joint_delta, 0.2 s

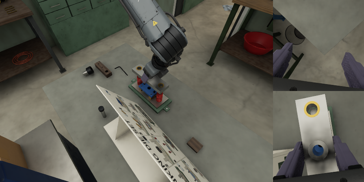R joints 37 61 -89 104 -77 -36 92, 184 -400 137, -29 -29 -91, -71 71 0, 54. L joints 94 11 -115 97 -58 -3 -106, 452 -9 331, 9 -13 -99, -97 20 -11, 94. Torso joints 695. Base. Camera 643 -398 627, -60 -9 -79, -8 100 -5

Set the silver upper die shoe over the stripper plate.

R503502502504493502504490 L500499500499500500500500 B500500500
